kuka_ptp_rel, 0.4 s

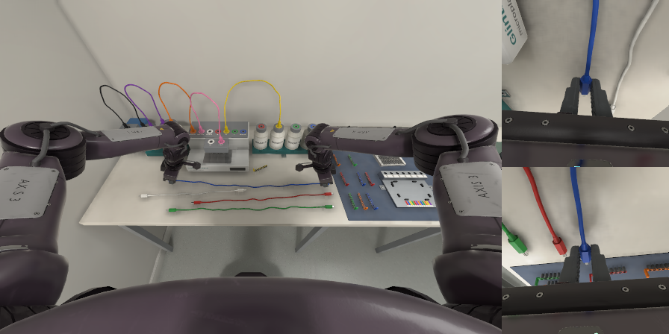R joints 90 29 -126 72 -72 -6 47, 537 -331 37, -1 -40 -91, 100 -3 0, 14. L joints 88 31 -124 68 -71 -8 39, 553 357 36, 1 40 -92, -100 1 0, 14. Torso joints 821. Base. Head 0 52. Camera 135 0 673, 61 0 -79, 0 -100 0

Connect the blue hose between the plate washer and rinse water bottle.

R: PTP_REL {A1 9.33, A2 10.74, A3 5.97, A4 10.16, A5 -3.38, A6 4.36, A7 -0.85}
R: GRIP(7.4)
L: PTP_REL {A1 10.09, A2 9.84, A3 4.07, A4 11.51, A5 -2.62, A6 4.90, A7 1.18}
L: GRIP(8.2)
SET_torso({t1 -1.0})
